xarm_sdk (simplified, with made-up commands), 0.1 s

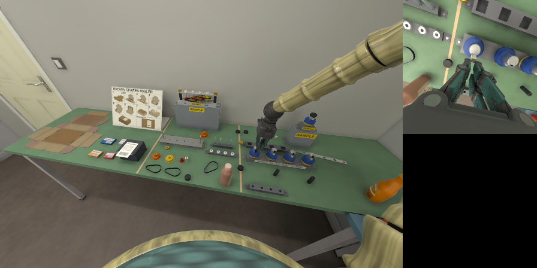R 658 -365 1029, 0 0 -100, -24 -97 0, 8. Base. Camera 135 -5 1576, 76 -4 -65, -5 -100 0
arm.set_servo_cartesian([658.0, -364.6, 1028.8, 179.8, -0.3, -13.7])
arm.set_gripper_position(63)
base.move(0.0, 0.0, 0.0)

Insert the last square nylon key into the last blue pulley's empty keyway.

arm.set_servo_cartesian([657.2, -365.1, 1023.4, 179.8, -0.3, -13.7])
arm.set_gripper_position(50)
